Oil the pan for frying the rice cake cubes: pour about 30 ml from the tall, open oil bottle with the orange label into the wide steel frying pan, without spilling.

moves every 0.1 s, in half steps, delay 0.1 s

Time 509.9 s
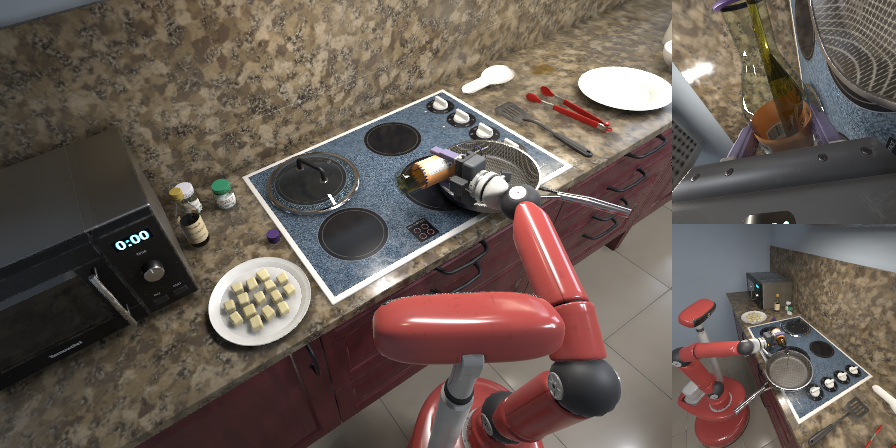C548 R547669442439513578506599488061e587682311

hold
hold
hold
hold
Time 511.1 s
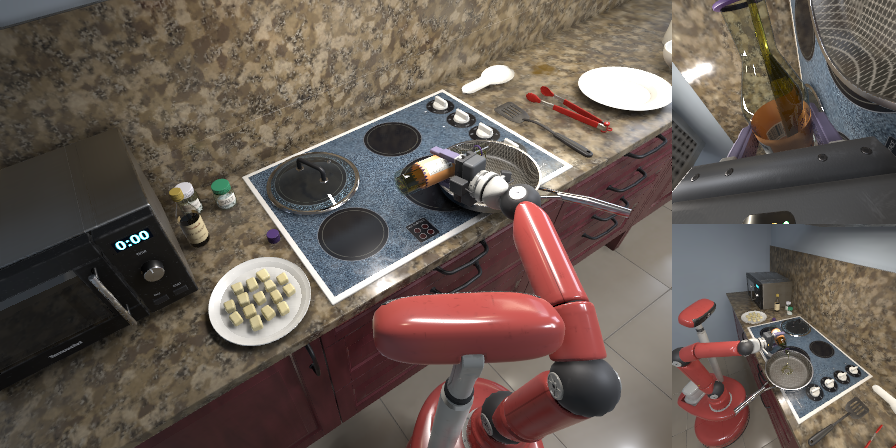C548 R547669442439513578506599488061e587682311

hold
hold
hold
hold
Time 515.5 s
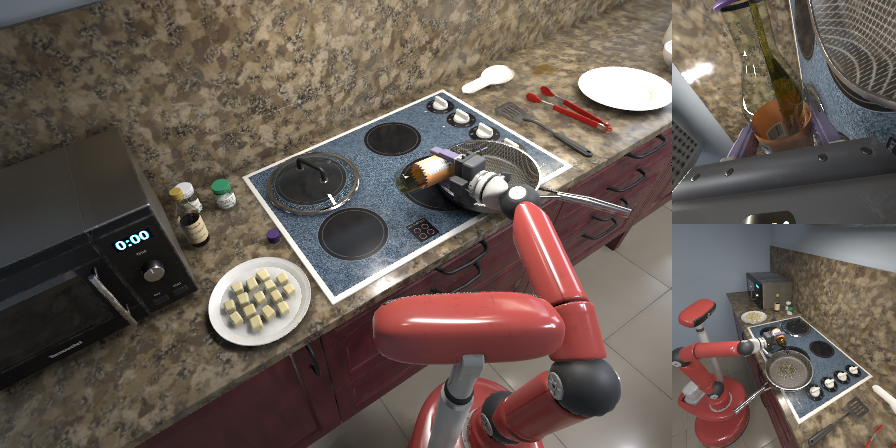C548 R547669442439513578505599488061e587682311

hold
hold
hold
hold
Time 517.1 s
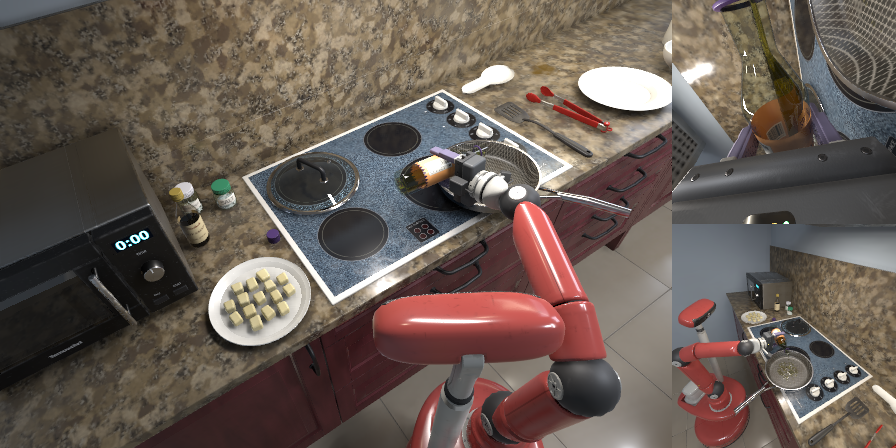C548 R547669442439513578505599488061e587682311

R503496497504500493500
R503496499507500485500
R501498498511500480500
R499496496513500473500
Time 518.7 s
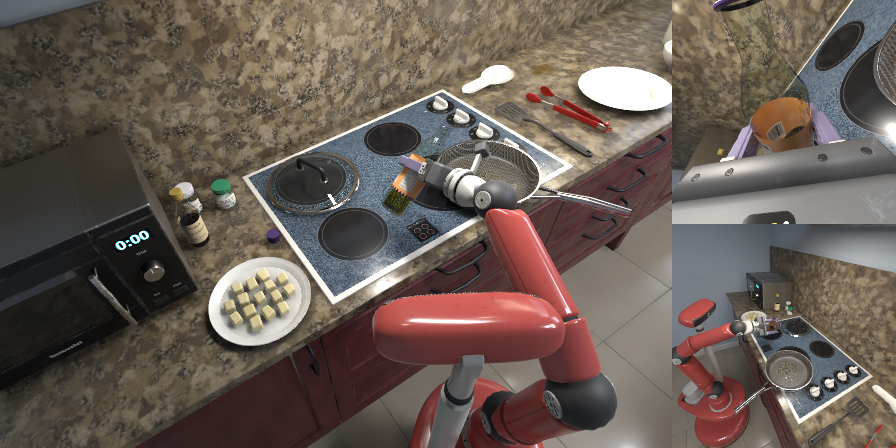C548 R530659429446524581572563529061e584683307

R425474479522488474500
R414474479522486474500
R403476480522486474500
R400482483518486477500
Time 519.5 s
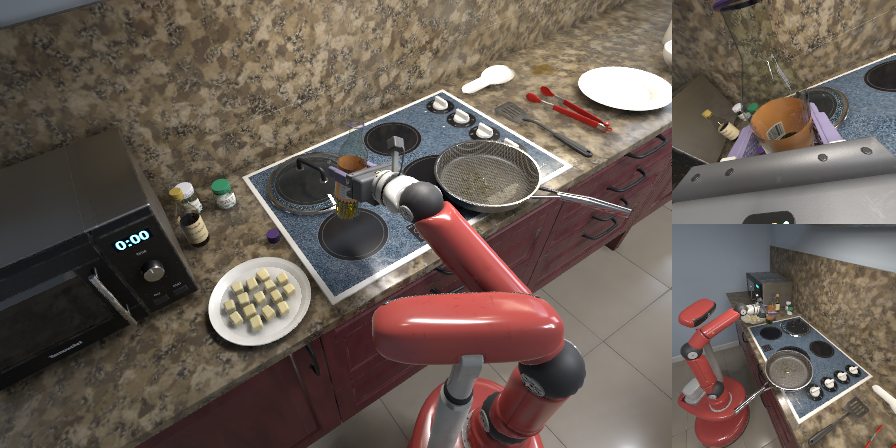C548 R491651422441523577581520556061e576681320

R396496484515488488500
R398500483511490491500
R398502483511490493500
R398506484508490494500
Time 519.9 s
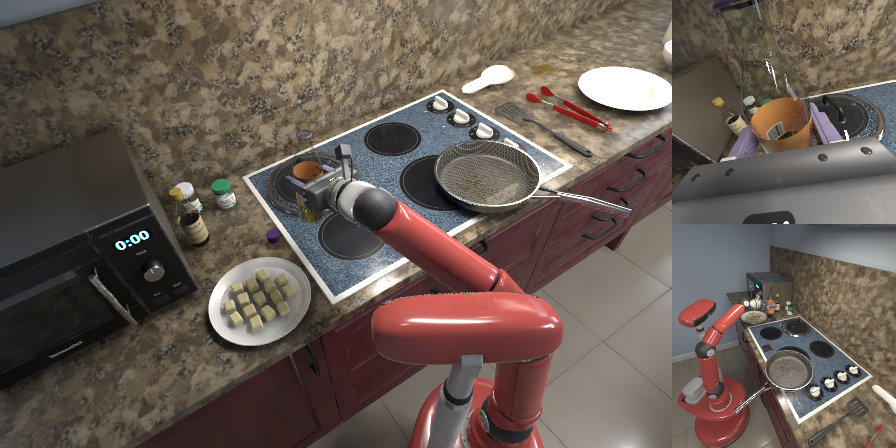C548 R468651419437521575577507563061e571681337

R397512486506492496500
R397518486505492497500
R399524487504492499500
R404532491502494501500
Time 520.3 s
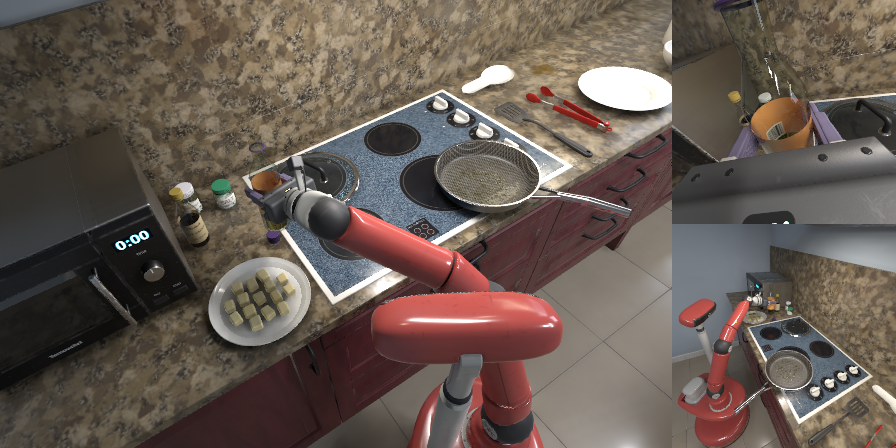C548 R445654416433520571573501568061e556687353

R409542495500496500500
R422552499500496500500
R439558500
R465552503502498501500
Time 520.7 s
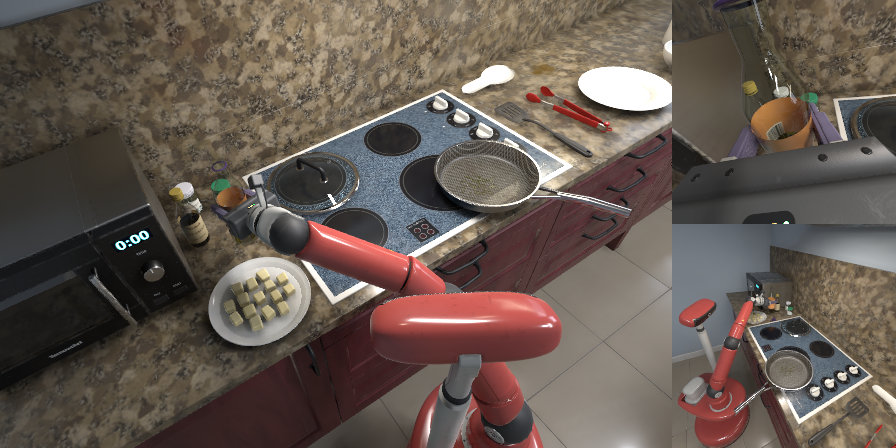C548 R424664415430520569570501571061e540695358

R485544501
R496530501
R500518500
R503508499
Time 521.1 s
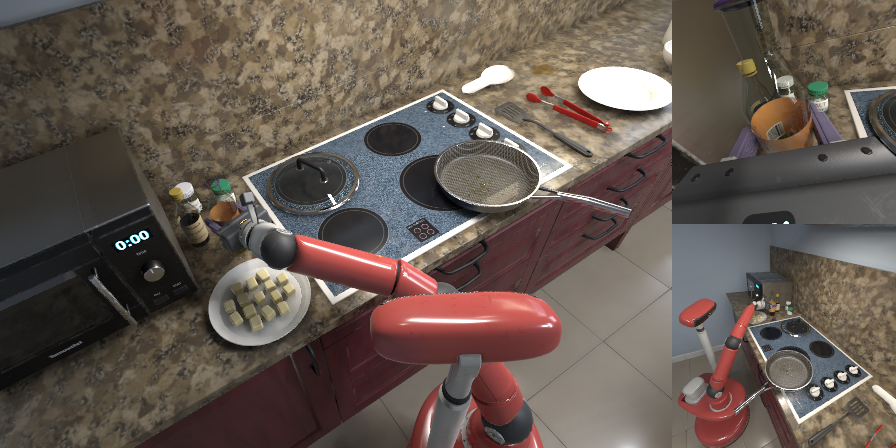C548 R419674416430520568570500572061e539695358

hold
hold
hold
hold
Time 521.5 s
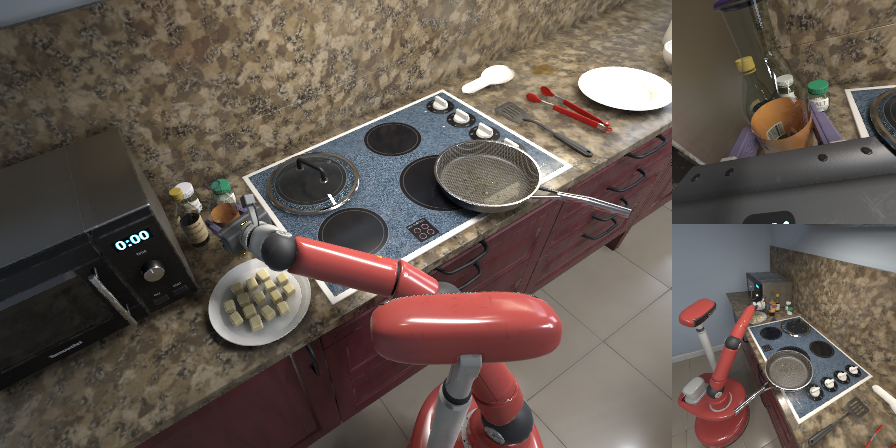C548 R419675416429519568570501572061e540695358

hold
hold
R503498499499500502500
hold
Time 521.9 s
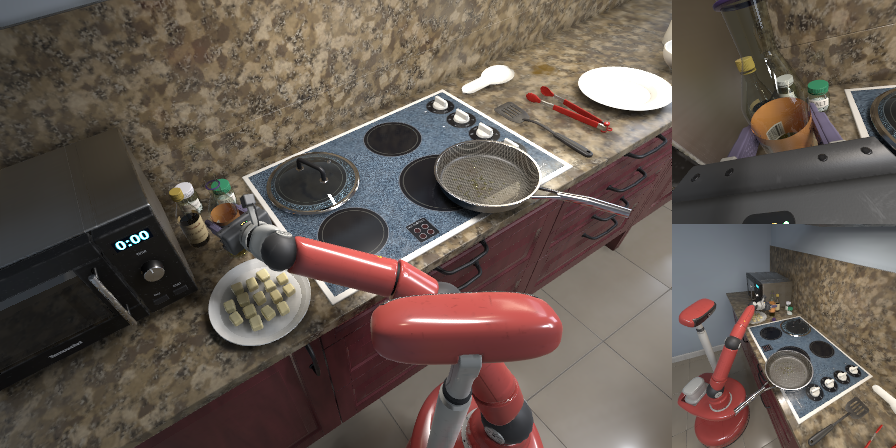C548 R419675416430519568570501572061e540695358

hold
hold
R503496499499500502500
hold
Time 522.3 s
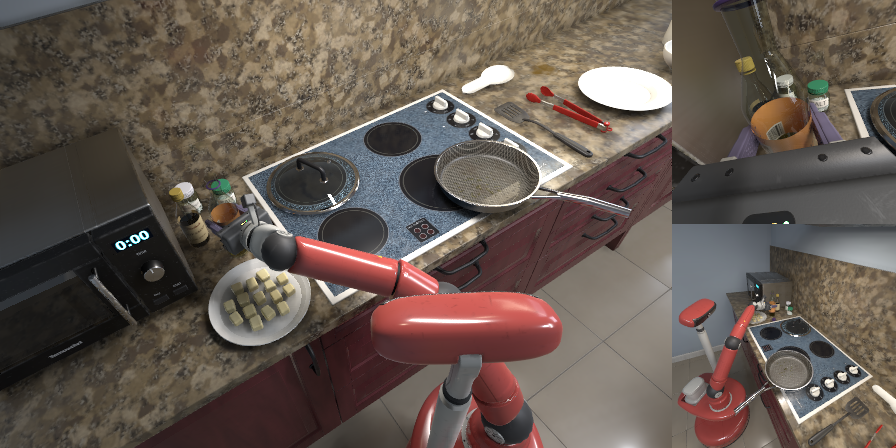C548 R419675416429519568570501572061e540695358

hold
hold
hold
hold
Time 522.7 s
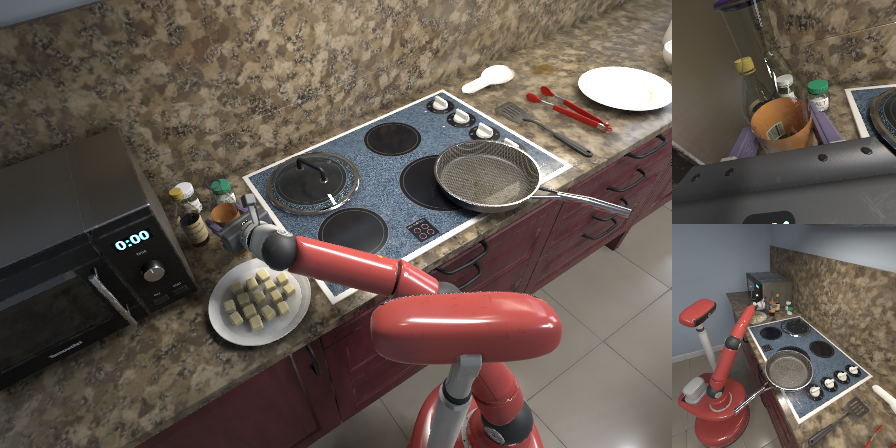C548 R419675416429519568570502572061e540695358

hold
hold
R503498499500500500527
hold
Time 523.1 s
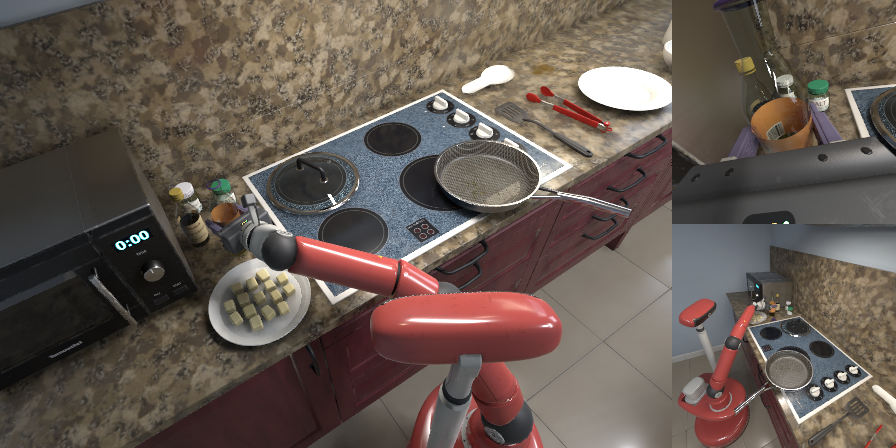C548 R419675416429519568570502572061e540695358

hold
hold
hold
R506500494501500498500
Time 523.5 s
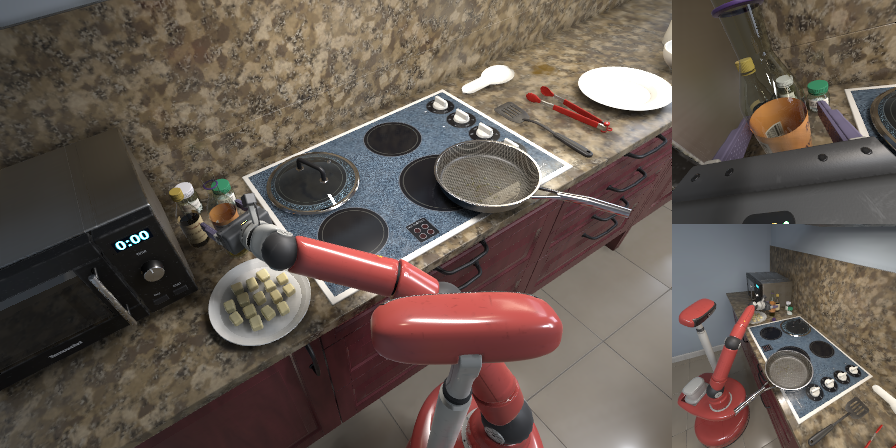C548 R419675416429519568570502572088e540695358

R513500487501500496500
R525492475
R538482462
R550476451
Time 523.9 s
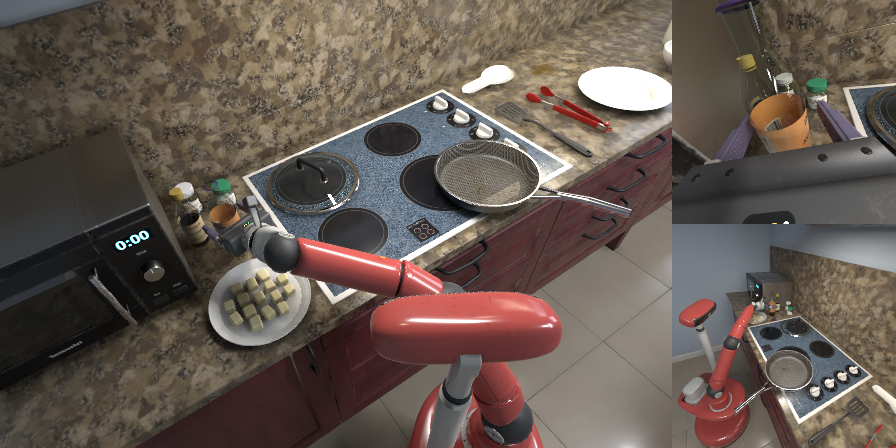C548 R421674414430520568570500572088e543693356

R558474446500500500518
R562474443
R560474442498500499514
R553476450
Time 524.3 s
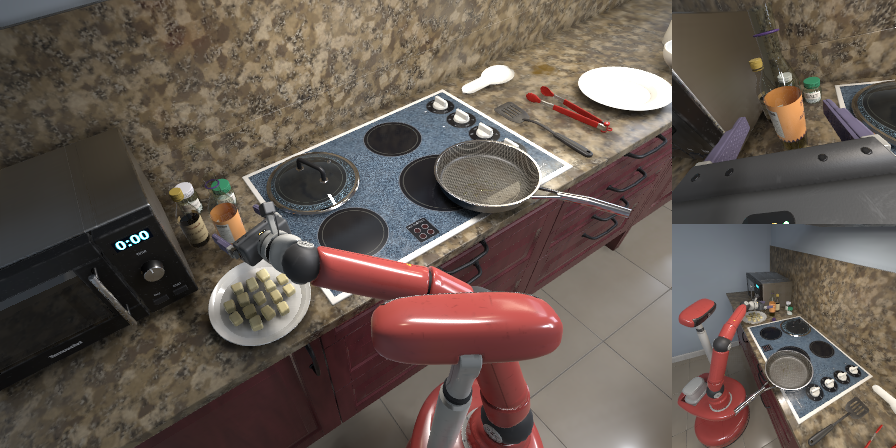C548 R433669403430519568570500572106e556686347

R546478458
R534484469
R521490482
R509496492
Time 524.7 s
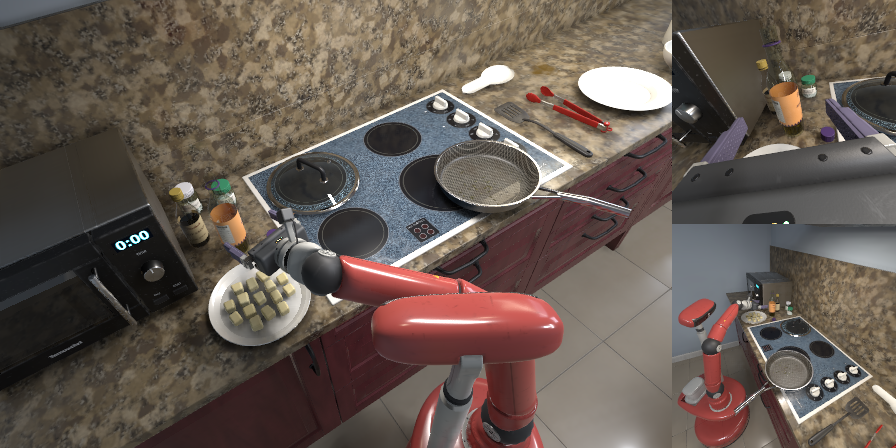C548 R442665393430520568570500572110e565682338

hold
hold
hold
hold
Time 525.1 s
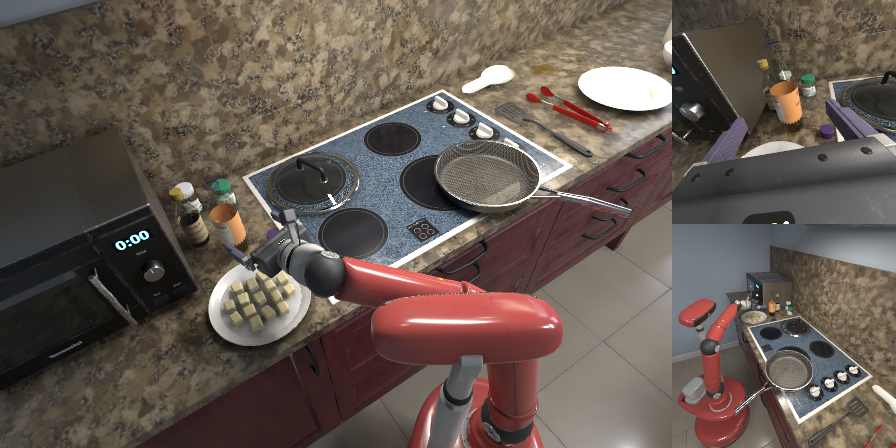C548 R443665392430520568570500572110e565682337

hold
R504498501
hold
R504500501
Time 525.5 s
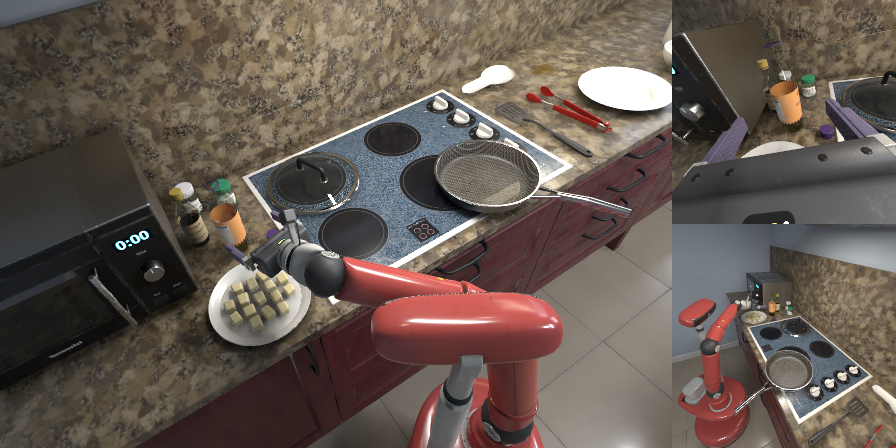C548 R443665392430520568570500572110e565682337

hold
hold
hold
hold
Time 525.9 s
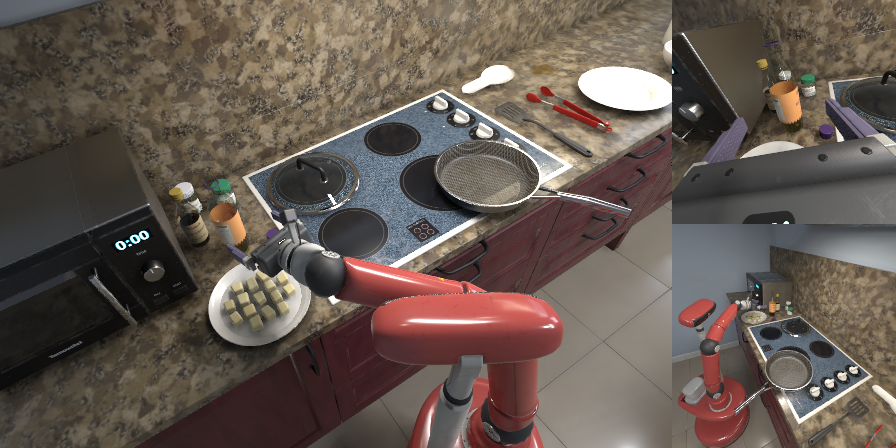C548 R443665392430520568570500572110e566682337

hold
R502498501
hold
hold
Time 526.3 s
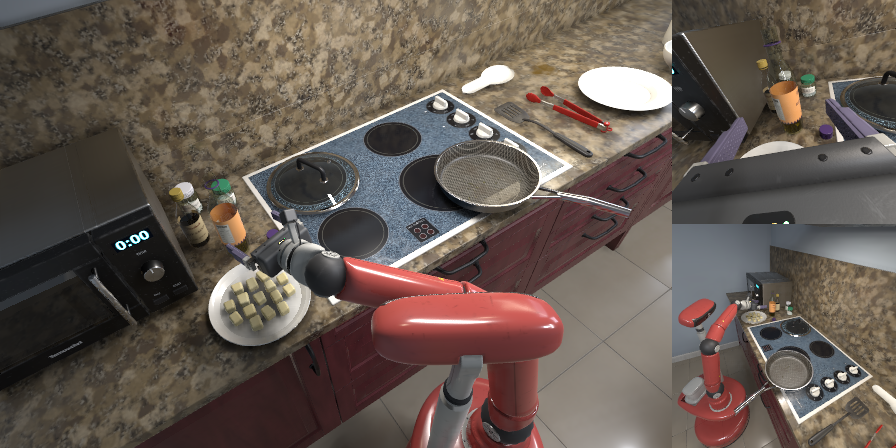C548 R443665392430520568570500572110e565682337

hold
hold
hold
hold
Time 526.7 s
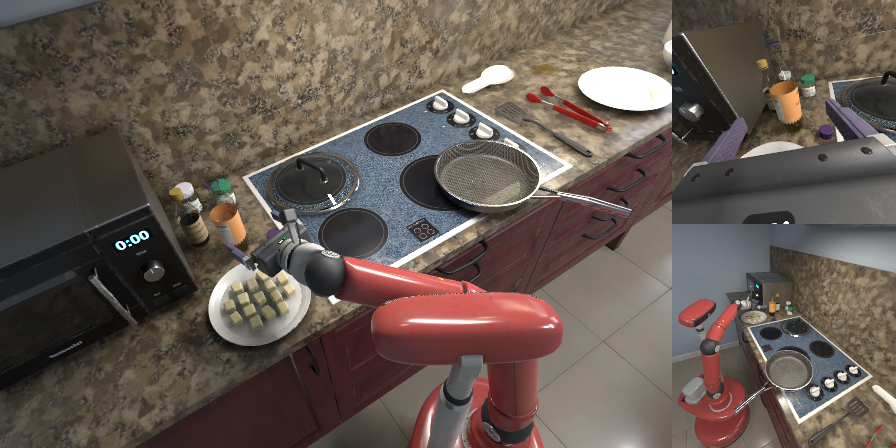C548 R443665393430520568570500572110e565682337

hold
hold
hold
hold
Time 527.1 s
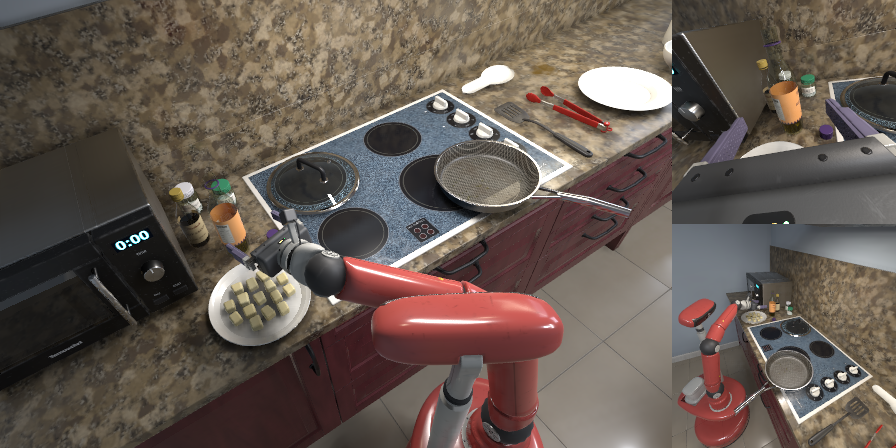C548 R443665393430520568570500572110e565682337

hold
hold
hold
hold
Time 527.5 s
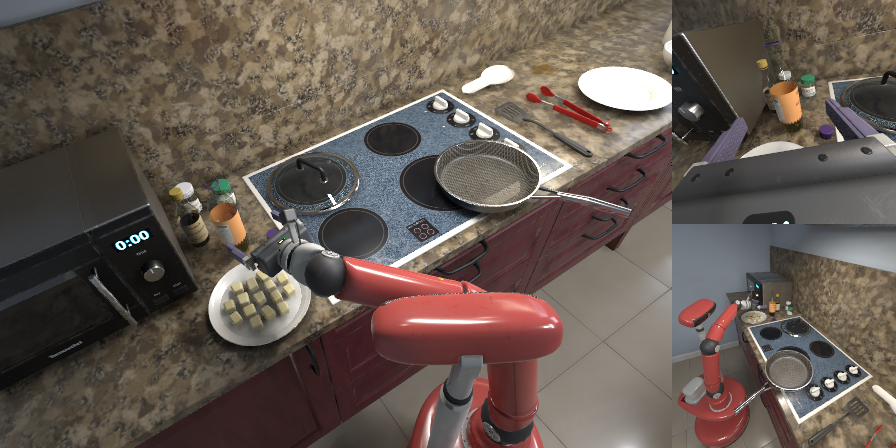C548 R443665393430520568570500572110e565682337

hold
hold
hold
hold
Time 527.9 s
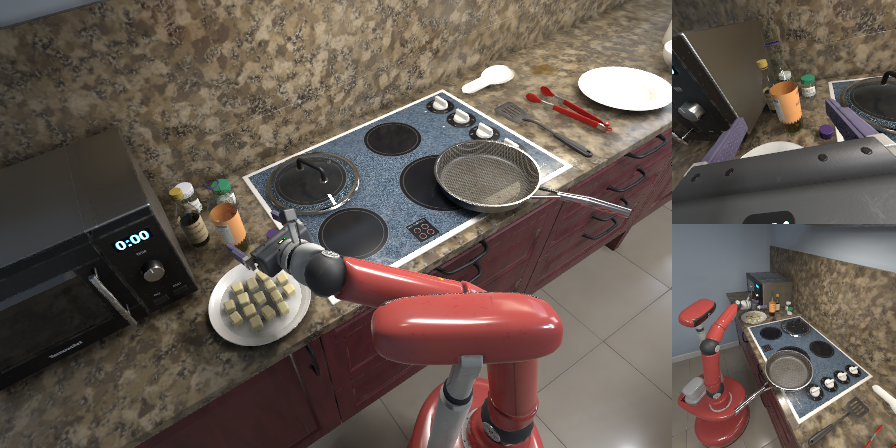C548 R443665393430520568570500572110e565682337

hold
hold
hold
hold
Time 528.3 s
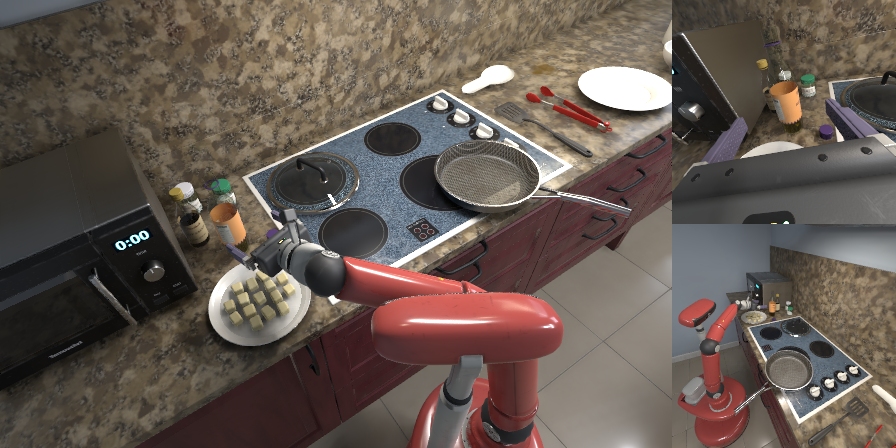C548 R443665393430520568570500572110e565682337

hold
hold
hold
hold
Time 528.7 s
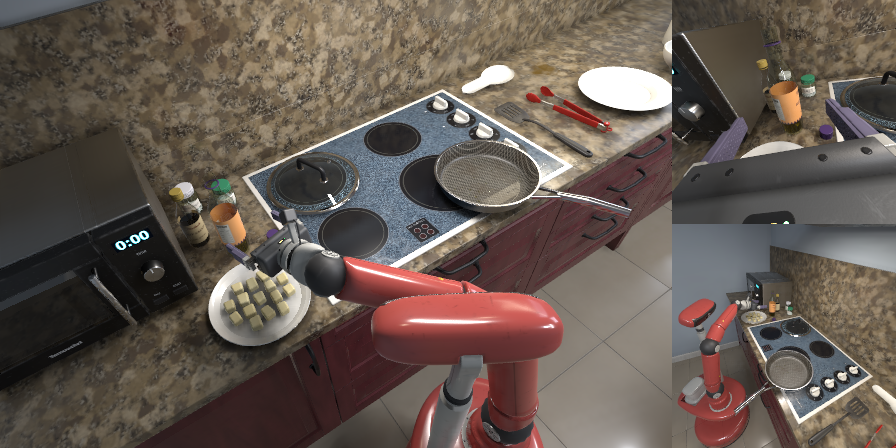C548 R443665393430520568570500572110e565682337

hold
hold
hold
hold
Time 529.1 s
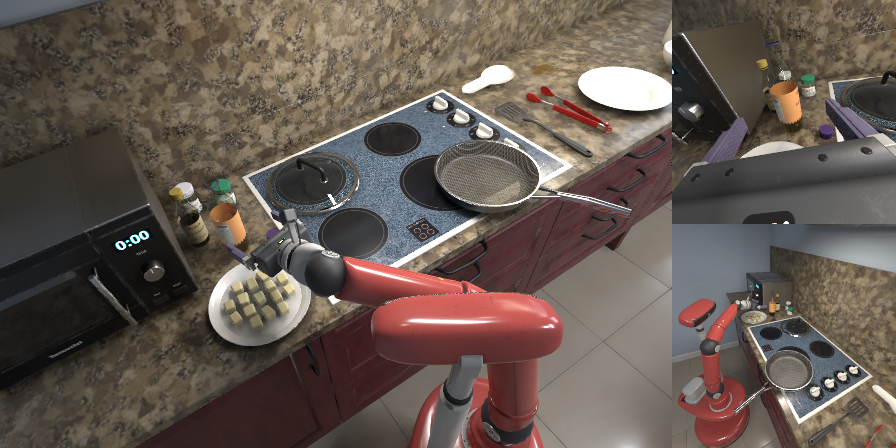C548 R443665393430520568570500572110e565682337

hold
hold
hold
hold
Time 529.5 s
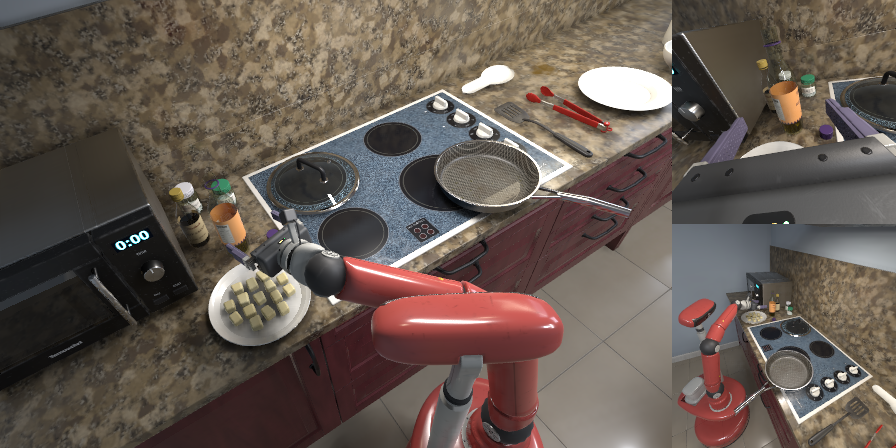C548 R443665393430520568570500572110e565682337

hold
hold
hold
hold
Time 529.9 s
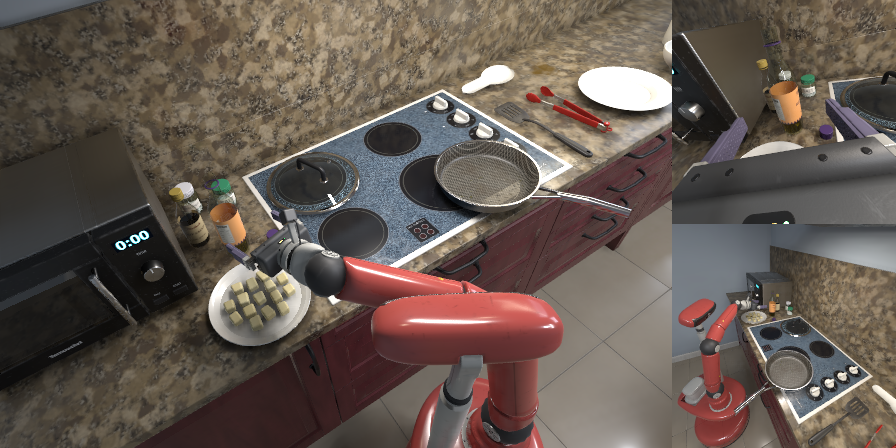C548 R443665393430520568570500572110e565682337

hold
hold
hold
hold
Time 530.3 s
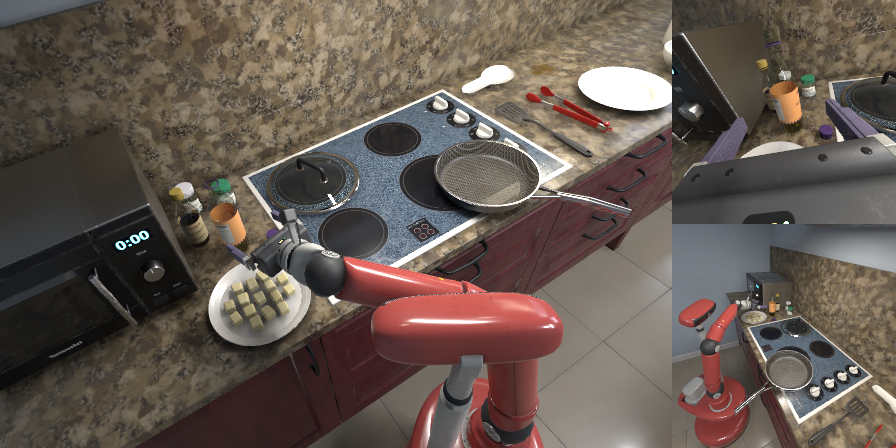C548 R443665393430520568570500572110e565682337

hold
hold
hold
hold
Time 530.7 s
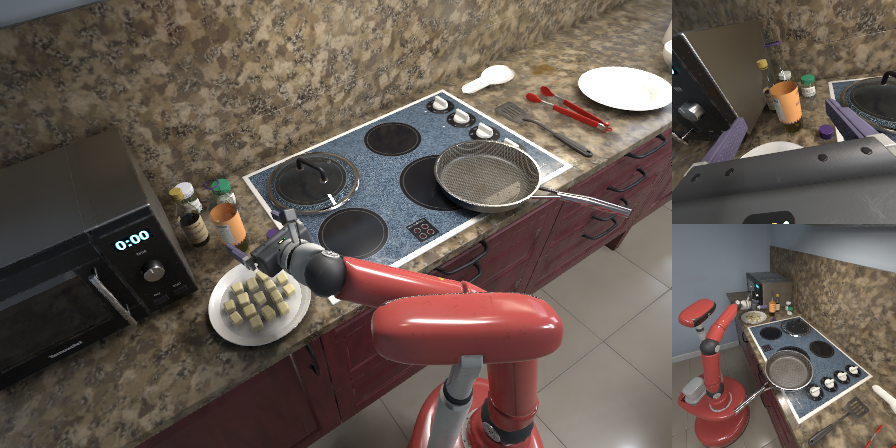C548 R443665393430520568570500572110e565682337

hold
hold
hold
hold
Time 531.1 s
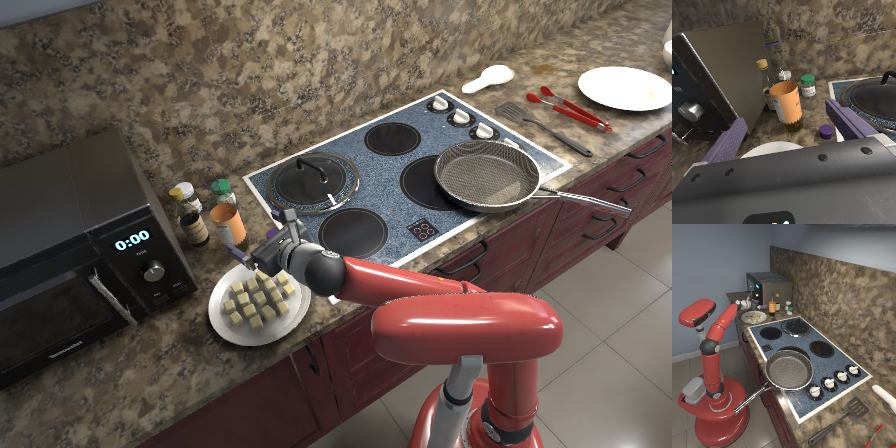C548 R443665393430520568570500572110e565682337

hold
hold
hold
hold
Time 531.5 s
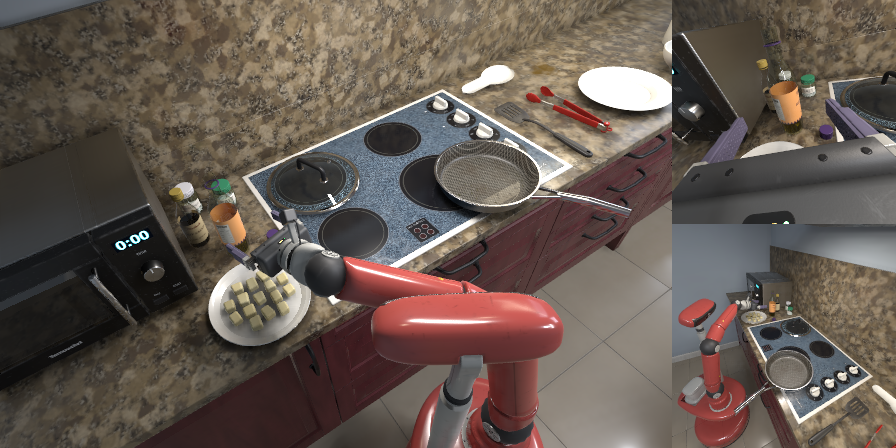C548 R443665393430520568570500572110e565682337

hold
hold
hold
hold
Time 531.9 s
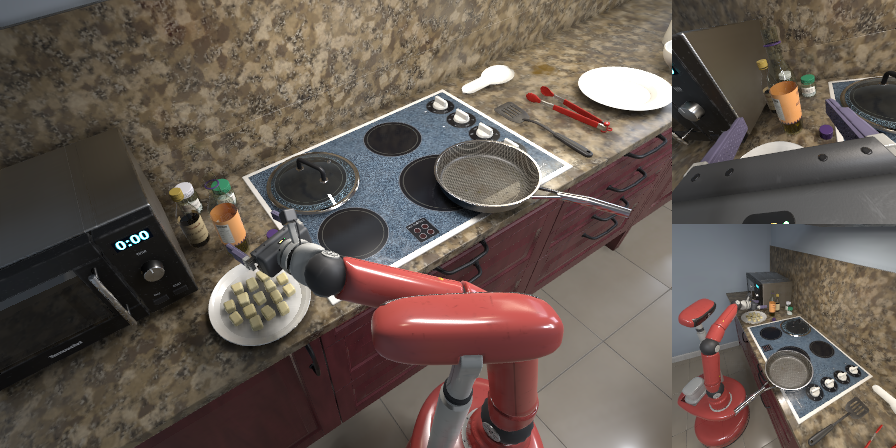C548 R443665393430520568570500572110e565682337

hold
hold
hold
hold
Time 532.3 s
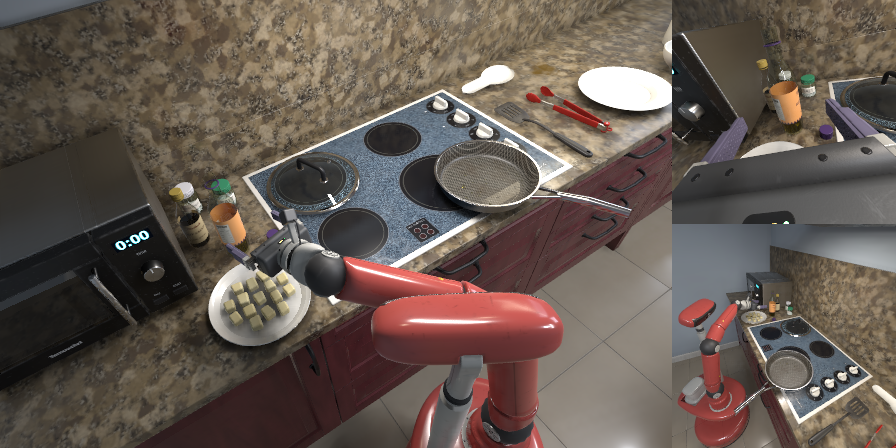C548 R443665393430520568570500572110e565682337

hold
hold
hold
hold
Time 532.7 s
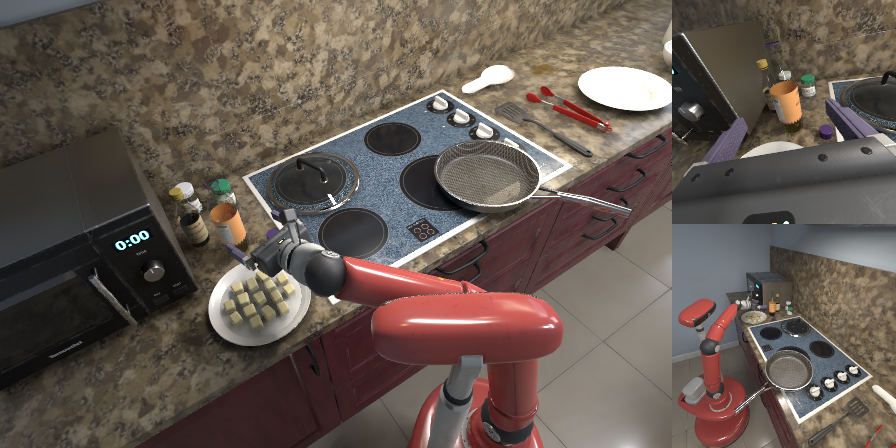C548 R443665393430520568570500572110e565682337

hold
hold
hold
hold
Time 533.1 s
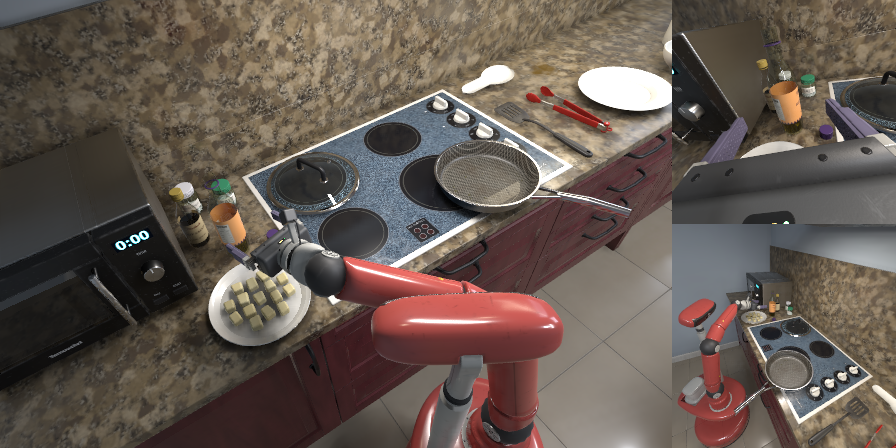C548 R443665393430520568570500572110e565682337

hold
hold
hold
hold
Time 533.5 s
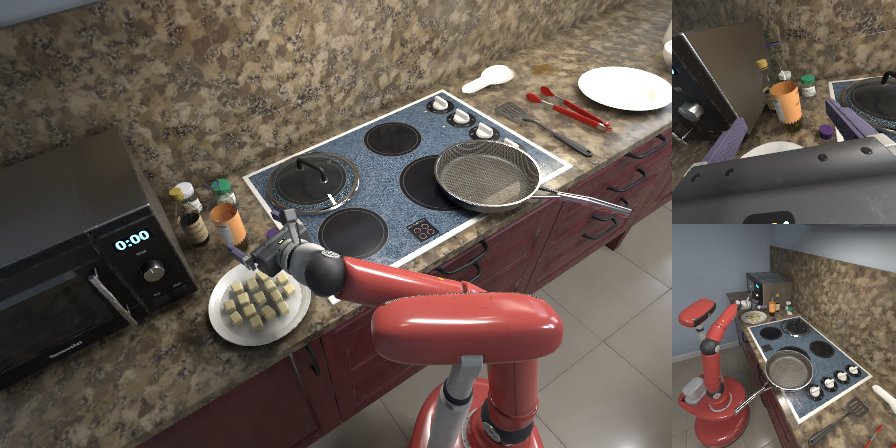C548 R443665393430520568570500572110e565682337

done
